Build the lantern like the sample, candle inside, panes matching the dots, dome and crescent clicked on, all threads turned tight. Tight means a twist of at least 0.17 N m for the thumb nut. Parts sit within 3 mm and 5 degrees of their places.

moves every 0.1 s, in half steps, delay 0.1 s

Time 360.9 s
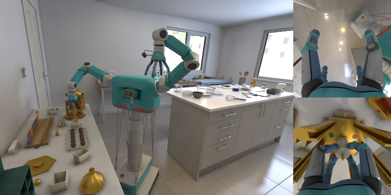C515 R333620577498600501595501530032t500479624i524500623m500524623r478500623e348531638 L517523465501600501408500539126t500573623i573500623m500427623r427500623e573501497

Ri485501494m503484494r513501495
Rt500508496i488501495m502488495r510501496
Rt500503499i496500499m501496499r503500499
Rt500499500i501500500m500501500r499500500
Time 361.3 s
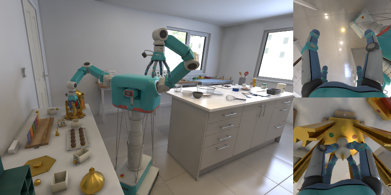C515 R333620577498600501595501530033t500478623i524500623m500524623r478500623e348531638 L517523465501600501408500539126t500573623i573500623m500427623r427500623e573501497

R502496502t500498500i502500500m500502500r498500500
R502494500t500497500i503500500m500503500r497500500
R500484500t500496500i504500500m500504500r496500500
R500470500t500493500i506500500m500505500r494500500
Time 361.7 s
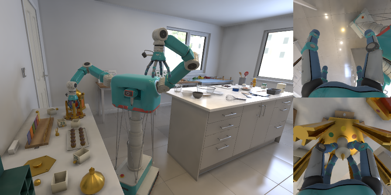C515 R333619577498600501595501530038t500475624i527500623m500527624r475500623e349530639 L517523465501600501408500539126t500573623i573500623m500427623r427500623e573501497

R500448502m500503500
R500430502i502500500
R500412500500496498500
R493402495500492498500
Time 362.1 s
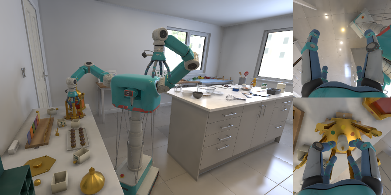C515 R333609577498600501595501530048t500469624i531500623m500531624r470500623e351529642 L517523465501600501408500539126t500573623i573500623m500427623r427500623e573501497

R475412482500482500500
R452432467500472500500
R434468454500466498500
R425500447500464498500
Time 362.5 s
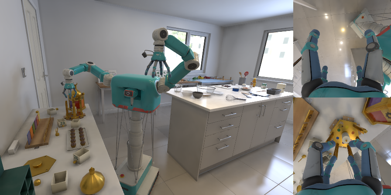C515 R327591573499600500591501542048t500469624i531500623m500531624r470500623e351529641 L517523465501600501408500539126t500573623i573500623m500427623r427500623e573501497

R423520447500464500500
R425526447500464500500
R425528449500464500500
R425532449500464500500
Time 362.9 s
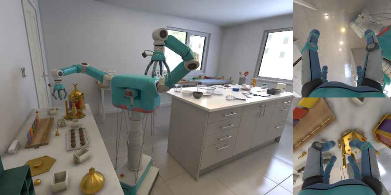C515 R309594559500600500573500568048t500469624i531500623m500531624r469500623e340533622 L517523465501600501408500539126t500573623i573500623m500427623r427500623e573501497

R425534449498464500500
R426534451498464500500e479522414
R428534451500464502500e484528409
R430532450500464502500
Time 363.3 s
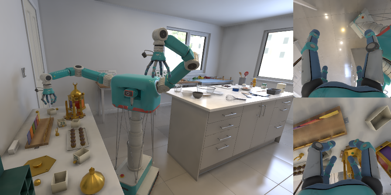C515 R292602548501600500552500585048t500469624i531500623m500531624r469500623e335539602 L517523465501600501408500539126t500573623i573500623m500427623r427500623e573501497

R435536458500468500500
R446532464498474500500
R464524477498484500500
R480516491500492502500
